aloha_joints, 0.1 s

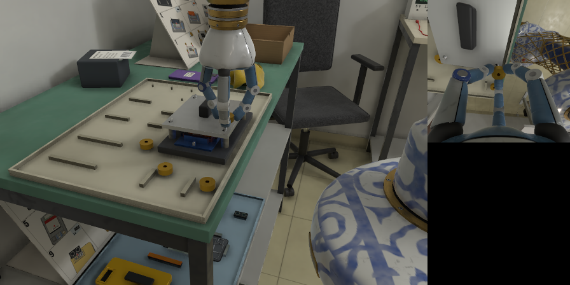R joints 69 15 41 127 -15 43 -163, 351 -182 948, 0 -1 -100, -83 56 0, 20, tips 0 -18 146, 16 8 146, -15 9 146. Torso joints 535. Base. Camera 326 355 1208, 8 -86 -51, -100 -9 -1
[1.202, 0.255, 0.717, 2.222, -0.264, 0.743, -2.847, 0.14, 0.000, -0.018, 0.146, 0.016, 0.008, 0.146, -0.015, 0.009, 0.146, 0.535, 0.000, 0.000, 0.000]

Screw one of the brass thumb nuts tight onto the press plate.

[1.183, 0.281, 0.704, 2.219, -0.290, 0.727, -2.821, 0.03, 0.000, -0.009, 0.142, 0.004, 0.001, 0.140, -0.004, 0.002, 0.140, 0.535, 0.000, 0.000, 0.000]
